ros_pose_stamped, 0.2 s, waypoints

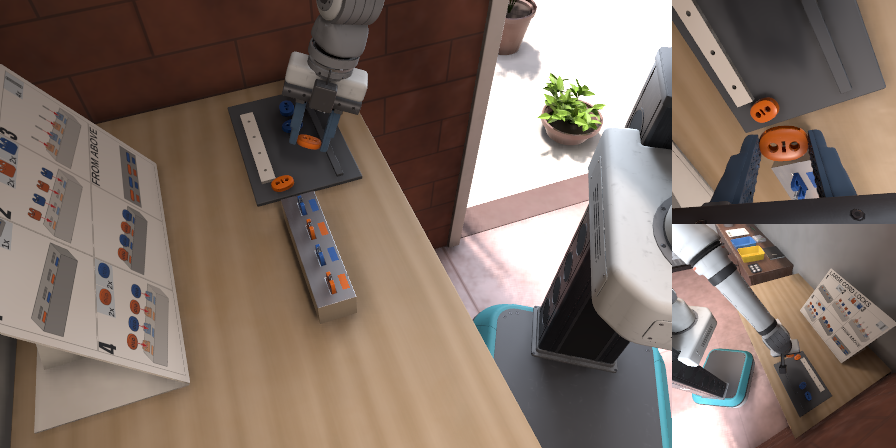R -45 -545 100, 20 -26 -94, -15 94 -30, 37. Base. Camera 542 -318 664, -60 -20 -78, -26 97 -5
pose: {position: {x: -0.0451, y: -0.5451, z: 0.0998}, orientation: {x: -0.090, y: 0.982, z: -0.142, w: 0.090}}
gripper: {position: 0.0370}
base: {forward: 0.0000, left: 0.0000, turn_left: 0.000}

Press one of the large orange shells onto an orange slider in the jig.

pose: {position: {x: -0.0257, y: -0.5342, z: 0.1154}, orientation: {x: 0.017, y: 0.970, z: -0.184, w: 0.160}}
gripper: {position: 0.0282}
base: {forward: 0.0003, left: 0.0000, turn_left: 0.000}
